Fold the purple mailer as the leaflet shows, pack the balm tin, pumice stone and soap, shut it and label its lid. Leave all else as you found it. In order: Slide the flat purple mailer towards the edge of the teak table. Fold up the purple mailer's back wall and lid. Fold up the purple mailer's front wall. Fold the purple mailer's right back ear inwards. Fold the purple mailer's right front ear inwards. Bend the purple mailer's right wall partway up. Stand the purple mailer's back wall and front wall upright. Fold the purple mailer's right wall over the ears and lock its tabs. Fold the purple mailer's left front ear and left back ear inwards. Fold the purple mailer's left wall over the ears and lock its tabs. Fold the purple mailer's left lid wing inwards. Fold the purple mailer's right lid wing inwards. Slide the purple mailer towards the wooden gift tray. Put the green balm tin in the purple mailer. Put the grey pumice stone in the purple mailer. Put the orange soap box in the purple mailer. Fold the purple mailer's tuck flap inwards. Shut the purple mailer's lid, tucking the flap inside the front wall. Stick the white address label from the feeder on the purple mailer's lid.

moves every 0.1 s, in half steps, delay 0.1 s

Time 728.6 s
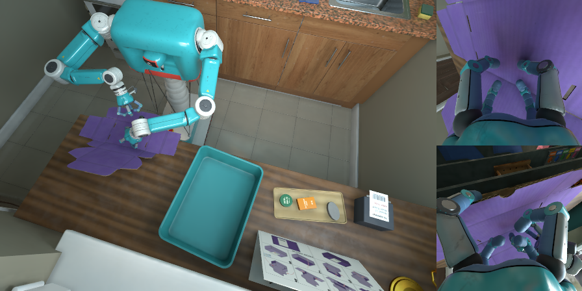C565 R387736406525583450536445425066t500440617i519500591m500519591r481500591e303700444 L386740373443581515571540558043t500527622i530500623m500470623r473500622e482703395

R492448468 Lt500513503r489500503
R489456458 Lr488500503
R489468449 Lt500514503
R488480443500500500500 Lt500515503r487500503
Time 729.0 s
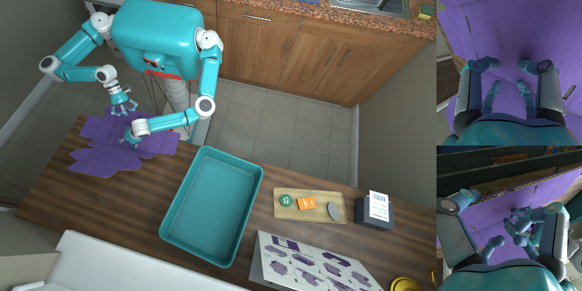C565 R385726397525583451535445425068t500439617i519500591m500519591r481500591e303692442 L386740373443581515571540558043t500527622i530500623m500470623r473500623e482703395

R487492440 Lt500515503
R487506440 Lt500515503r486500503
R489516449
R496506486e500498500 Lt500516503r485500503
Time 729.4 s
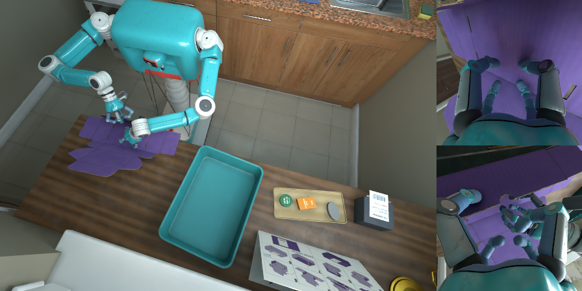C565 R383726386525583451535445425067t500440617i519500591m500519591r481500591e304691441 L386740373443581514571540558044t500528622i530500623m500470623r473500623e482703395

R503492527e494488503
R505486562498498499500e483492514 Lt500516503r484500503
R497484580500494500500
R470476584498488499500 Lt500516503r483500503
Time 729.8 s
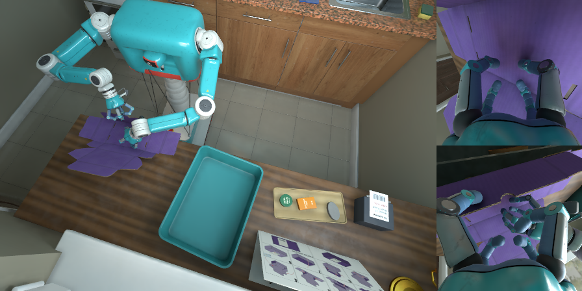C565 R384724394526583450536444425065t500441617i519500591m500519591r481500591e303690442 L386740373443581514571540558045t500528622i530500623m500470623r472500623e482703395

R444468577496480498500t500503500 Lt500516503
R419468560496476495500 Lr482500503
R406470547494474494500
R399472538492474493500 Lr482500503
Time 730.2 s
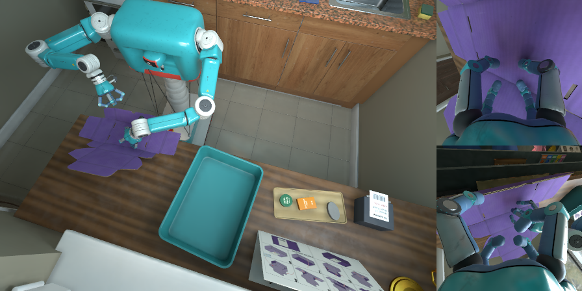C565 R370718409535581452545441433062t500444617i519500591m500519591r481500591e288685458 L386740373443581515571540558045t500528622i530500623m500470623r472500623e482703395

R407474533492476493500
R441482520493486496500 Lr481500503
R479492505496494498500
hold
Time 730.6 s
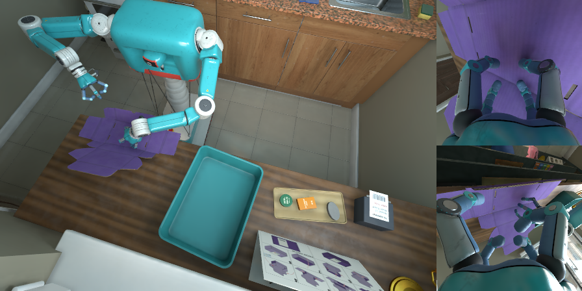C565 R355713415544576453551435443062t500444617i519500591m500519591r481500591e277674487 L386739373443581514571540557046t500529623i530500623m500470623r471500623e482703395

Lr481500503
Lt500514503
hold
hold
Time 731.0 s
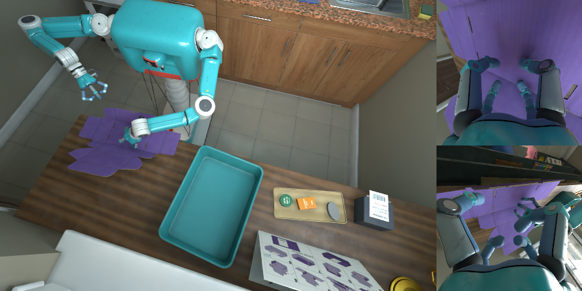C565 R355714414545576453551435443062t500444617i519500591m500519591r481500591e277674487 L386739373443581514571540558046t500529623i530500623m500470623r471500623e482703395

Lr480500502
hold
Lt500513502
hold
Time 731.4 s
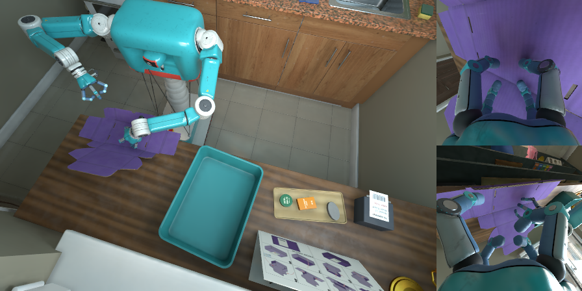C565 R355714414544576453551435443062t500444617i519500591m500519591r481500591e277674487 L386739373443581515571540557046t500529623i530500623m500470623r471500623e482703395

hold
Rt500505504r508500502 Lt500512503r480500503
Rt500505505r505500504
Rt500504505r495500507
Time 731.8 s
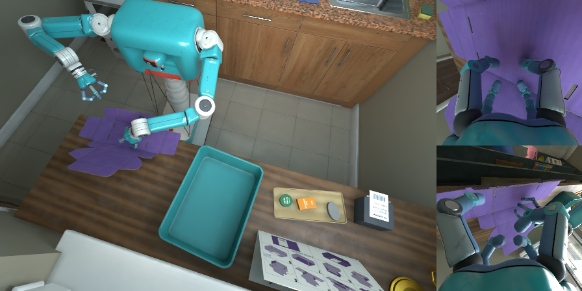C565 R355714414544576453551435443060t500446619i519500591m500519591r483500592e277674487 L386739373443581514571540557046t500529623i530500623m500470623r471500623e482703395

Rt500501503r491500508
Rr491500508
Rr494500506 Lt500511503
Rr495500506 Lr479500503
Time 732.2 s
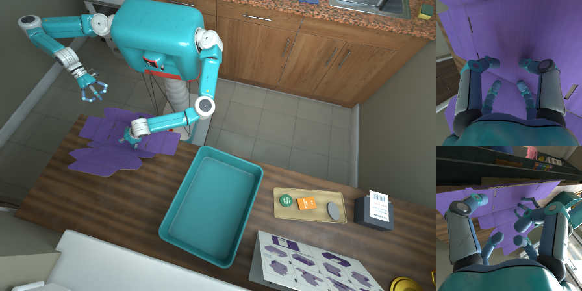C565 R355714414544576453551435443058t500448623i519500591m500519591r477500601e277674487 L386739373443581515571540557046t500529623i530500623m500470623r471500623e482703395

Rt500501500r496500506
Rr496500505
Rr496500505
Rr496500505 Lt500510502
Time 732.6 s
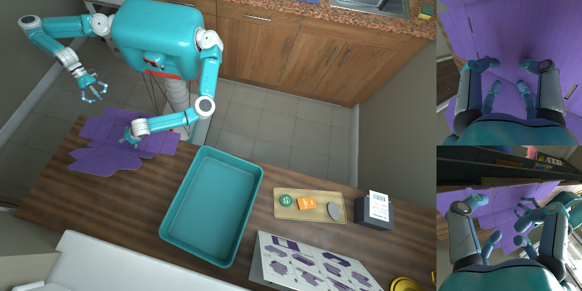C565 R355714414544576453551435443057t500449623i519500591m500519591r471500608e277674487 L386739373443581515571540557046t500529623i530500623m500470623r471500623e482703395

Rr496500505
R497500496501500498500r495500505
R485506482507502488500t500498500r495500504 L504522505
R471512466513504475500r494500504 L506522510
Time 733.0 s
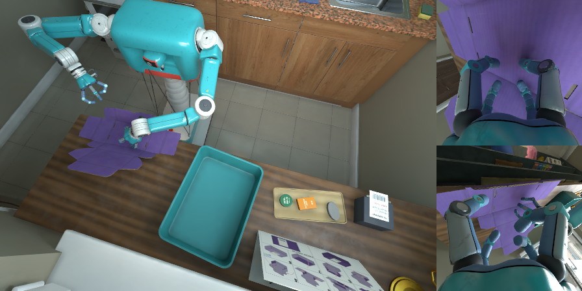C565 R355714414546576454550435442057t500449623i519500591m500519591r466500614e277674487 L386739373443581514571541557046t500529623i530500623m500470623r470500623e482703395

R465514456515506469500r494500504 L507522513
R465512456516506467500r494500504 L509522516t500509502
R466512458516506467500r494500503 L510524519
R466512458515506469500r494500503 L510524519t500507501r482500502
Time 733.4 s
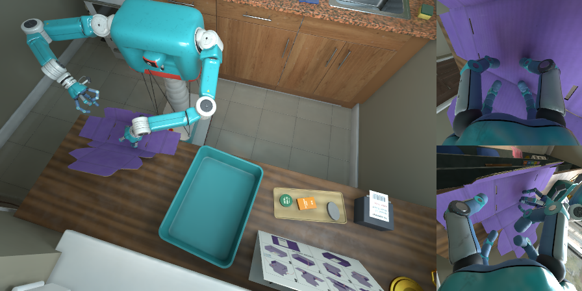C565 R347717405560569460532433433059t500448623i519500591m500519591r459500619e277679488 L386739374442580513571542557047t500531623i530500623m500470623r468500624e483704395

R467514457515506469500r494500503 L508524518r483500502
R466516454515506469500r494500502e507544479 L508524518t500506501r484500502
R467522448513504468500r494500502e513552468 L509524516t500505501r486500502
R470528438511502467500r494500502e522560452 L508524514t500504501
